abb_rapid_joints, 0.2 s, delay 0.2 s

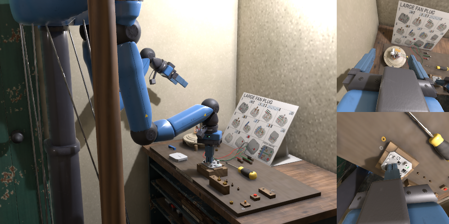R joints -11 4 101 0 -105 -34, 454 -141 80, 0 1 -100, 70 -71 0, 2. L joints 7 2 142 6 -95 -5, 513 250 348, 77 0 -64, 0 -100 0, 94. Torso joints 832. Base. Camera -318 -1448 638, 40 89 -23, 91 -41 -2
T_ROB_R: MoveAbsJ [-11.0,4.3,100.6,0.5,-104.7,-33.7], vmax, fine, tool0;
T_ROB_R: g_MoveTo 2.4;
T_ROB_L: MoveAbsJ [7.4,2.0,142.4,5.7,-94.7,-4.6], vmax, fine, tool0;
T_ROB_L: g_MoveTo 94.0;
Set_torso [832.3];
Set_base [0.0,0.0,0.0];

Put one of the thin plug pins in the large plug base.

T_ROB_R: MoveAbsJ [-10.7,4.0,100.6,0.9,-104.2,-33.9], vmax, fine, tool0;
T_ROB_R: g_MoveTo 17.4;
Set_base [0.2,0.1,0.0];
